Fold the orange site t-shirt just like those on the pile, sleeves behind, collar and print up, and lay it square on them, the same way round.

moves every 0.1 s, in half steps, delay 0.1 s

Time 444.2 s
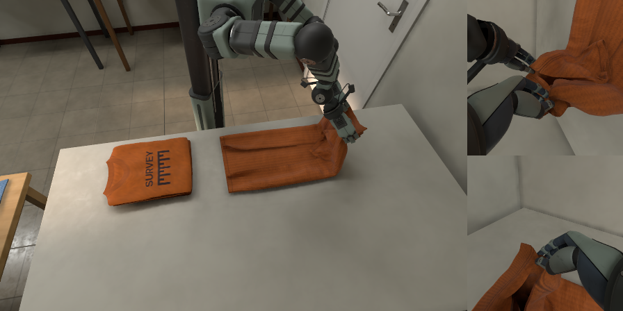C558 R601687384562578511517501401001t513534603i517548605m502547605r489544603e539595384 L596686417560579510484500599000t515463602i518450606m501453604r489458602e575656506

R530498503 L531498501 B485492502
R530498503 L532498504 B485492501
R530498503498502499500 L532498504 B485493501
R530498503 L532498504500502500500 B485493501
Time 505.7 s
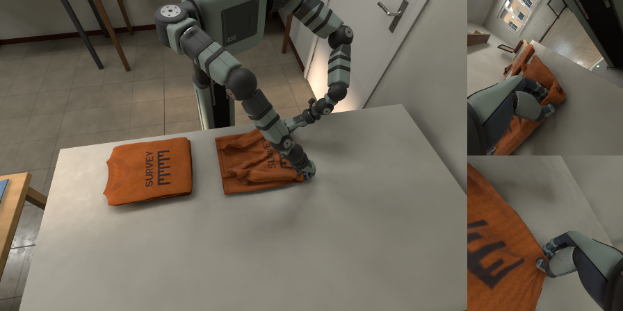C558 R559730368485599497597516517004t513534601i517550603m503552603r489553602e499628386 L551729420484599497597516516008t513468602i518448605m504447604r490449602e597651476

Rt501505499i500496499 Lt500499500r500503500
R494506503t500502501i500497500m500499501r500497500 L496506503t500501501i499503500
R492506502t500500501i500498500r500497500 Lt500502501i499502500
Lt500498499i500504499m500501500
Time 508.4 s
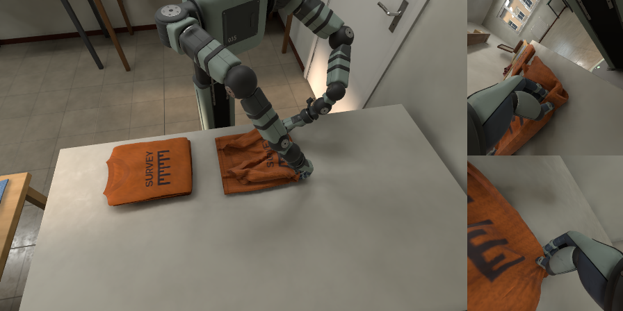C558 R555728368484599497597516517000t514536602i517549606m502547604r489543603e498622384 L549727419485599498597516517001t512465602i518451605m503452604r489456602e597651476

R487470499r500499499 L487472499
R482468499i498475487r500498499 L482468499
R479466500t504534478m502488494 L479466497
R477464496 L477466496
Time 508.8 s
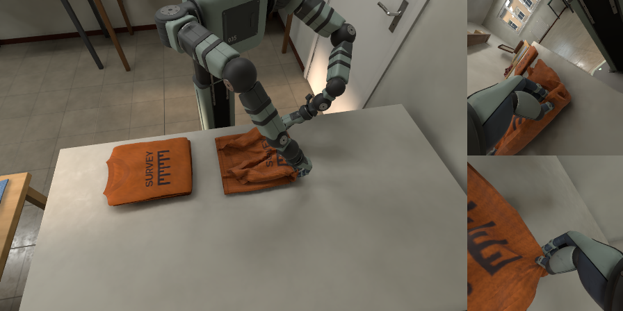C558 R552721367485599497597516517000t514536603i518549606m501546604r489542602e497614382 L546720419485599498597515517001t512465602i518451605m503452604r489456602e599649477

R474464497i498474487m503489495 L474464497
R472464496r500499500 L472462496e500500496
R472464496 L472464496
R471464498i498473486 L471466498
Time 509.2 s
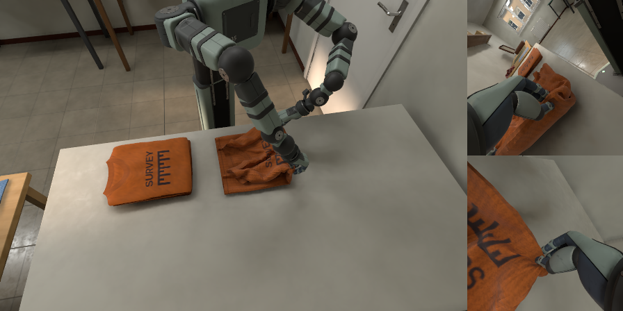C558 R547713366485599497597515517000t514536603i518549606m501545604r489541602e494605380 L540712418485599498597515517001t512465602i518451605m503452604r489456602e599648476

R474466497 L474466497
R474468497 L474468497
R474472497t504535477m504489494 L474472497
R479476497 L479474497
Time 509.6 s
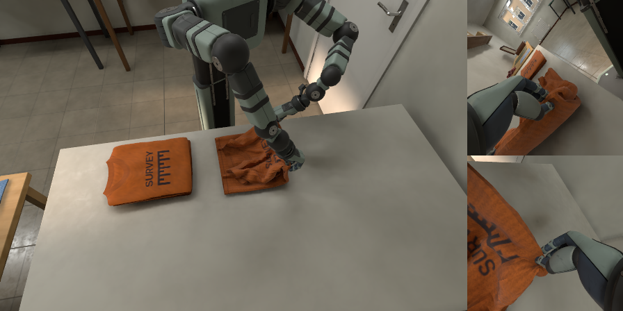C558 R542706365485599497597515517000t515536603i518549606m503546605r489540602e491597380 L535705417485599498597515517001t512465602i518451605m503452604r489456602e599646474

R483478497 L483478497
R487482499 L485484498
R490490501t503535477 L490490501
hold
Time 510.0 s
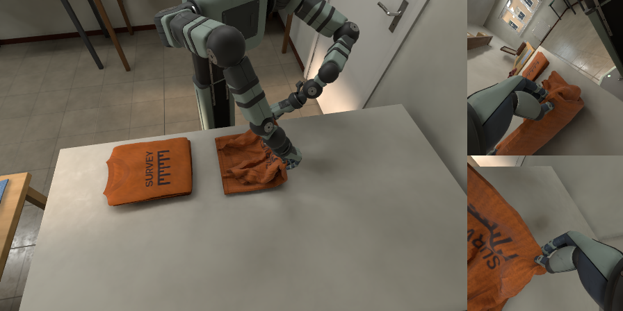C558 R539703365485599497597515517000t516536603i519549606m508546605r489540602e489593380 L532702416485599498597515517001t512465602i518451605m503452604r489456602e599645473

hold
hold
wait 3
R496488500 L494490499
R491476500500502500500 L489480499500502500500
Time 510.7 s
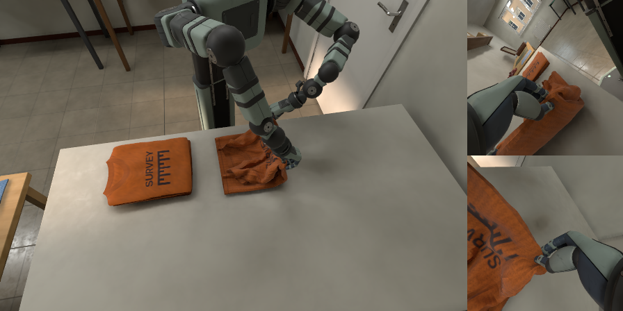C558 R539703365485599497597516517000t516536603i519549606m507546605r489540602e489592380 L532702416485599498597515517001t512465602i518451605m503452604r489456602e599645473

R487474499 L485476498e496500491
R482476499 L480476498
R479474497 L479474497
R477472496 L477472496
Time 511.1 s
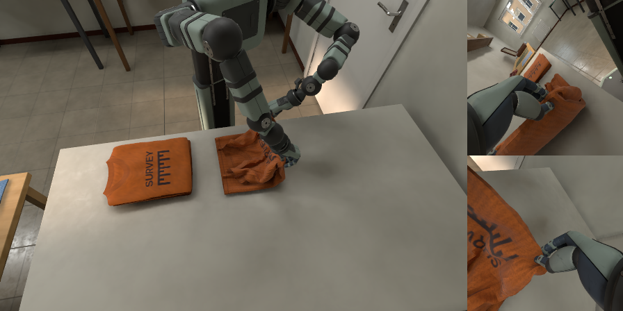C558 R536697364485599498597515516000t516536603i519549606m507546605r489540602e486587380 L529697416485599498598515516001t512465602i518451605m503452604r489456602e599644470

R474470497 L474470497
R473468499 L474468497
R473466499 L473466499
R471466498 L471464498
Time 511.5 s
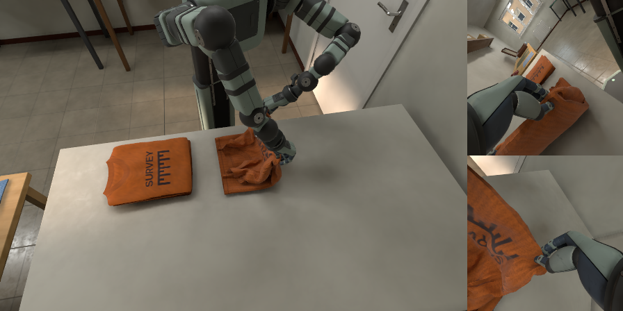C558 R531691363485599498598515516000t516536603i519549606m507546605r489540602e481580381 L524690415485599498598515516001t512465602i518451605m503452604r489456602e598642466

R470464497 L470462497
R468462496 L468462496e490494476
R468460496 L468462496e488492473
R468458496 L467460498e489488471
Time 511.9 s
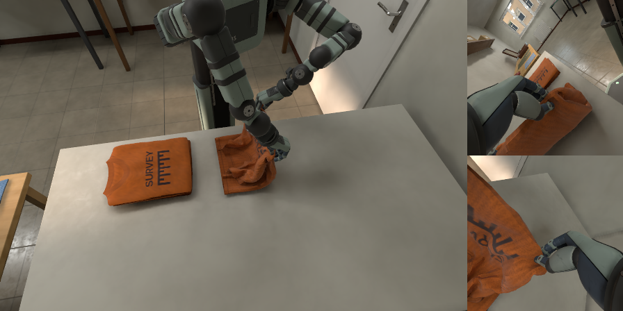C558 R524683362485599498598515516000t516536603i519549606m507546605r489540602e476573382 L518682414485599497597515516001t512465602i518451605m503452604r489456602e596640460

R468458496 L467458498e487486470
R465458497 L467458498
R465458497 L465458497502500501500
R465458497 L466456495
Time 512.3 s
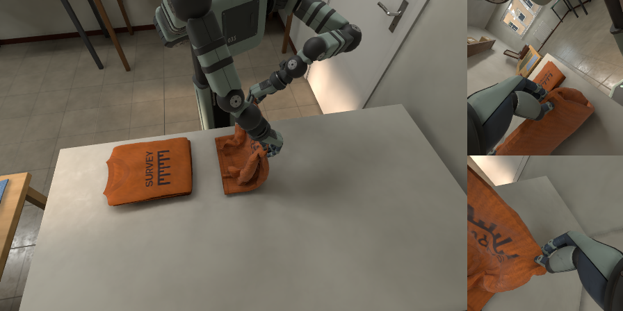C558 R517673361485599498598515516000t516536603i519549606m507546605r489540602e469565385 L510673412485599498597515516001t512465602i518451605m503452604r489456602e593636453

R467456498 L466456495
R467456498 L467456498
R467458498 L467456498e482480471
R467458498499500502500 L467458498e476480468
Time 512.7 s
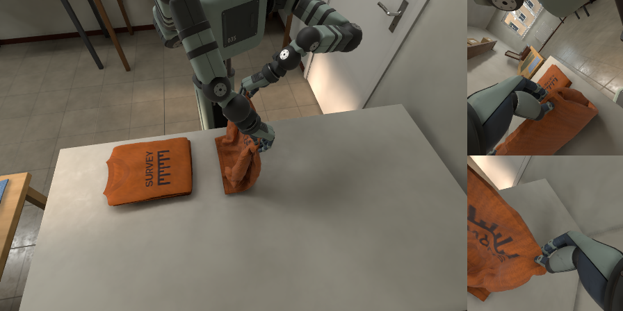C558 R510664360485599498598515516000t516536603i519549606m507546605r489540602e461559389 L503663411485599498597515517001t512465602i518451605m503452604r489456602e589631446

R467458498 L467458498e479478472
R468458496 L469460499e480476475
R470460497 L470460497
R469462499 L470460497e482464479
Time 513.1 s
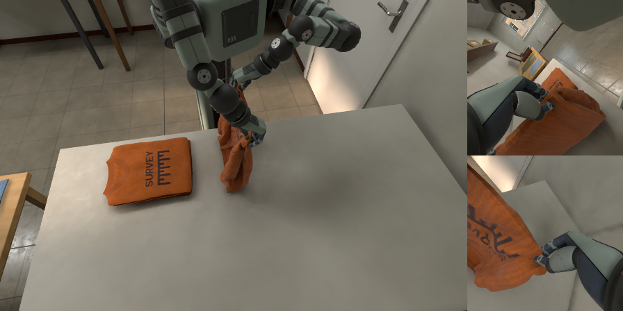C558 R503655359485599497597516516000t516536603i519549606m507546605r489540602e455554394 L496655410485599498597516517001t512465602i518451605m503452604r489456602e583625440

R470462500 L471462498e486456483
R473462499 L473464499e486460488
R476464498 L475464500
R476468498 L476466498
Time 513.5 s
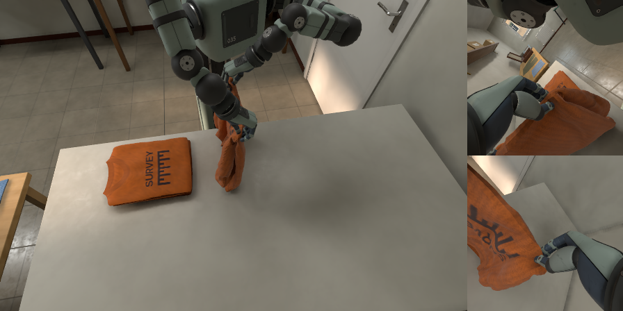C558 R496647358485599498597516516000t516536603i518549606m507546605r489540602e449551398 L490646409485599498597515517001t512465602i518451605m503452604r489456602e580616435

R478470499 L478470499
R478472499 L479472500
R481474501 L481474501
R484476500 L484476500
